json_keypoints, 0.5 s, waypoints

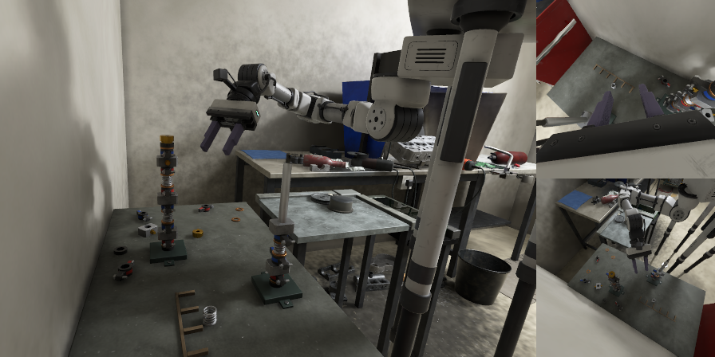R 554 305 1067, -6 70 -71, 100 8 0, 46. Base. Camera 159 811 1167, 45 -86 -25, -88 -48 8
{"arm": {"points": [561.4, 221.4, 1152.2, 521.3, 302.7, 1067.0, 587.2, 308.1, 1066.7]}, "base": [0.0, 0.0, 0.000]}

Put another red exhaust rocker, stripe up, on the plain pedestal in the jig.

{"arm": {"points": [565.0, 296.6, 1159.9, 571.1, 387.9, 1075.6, 631.0, 359.8, 1075.4]}, "base": [-0.2, 0.0, 0.000]}
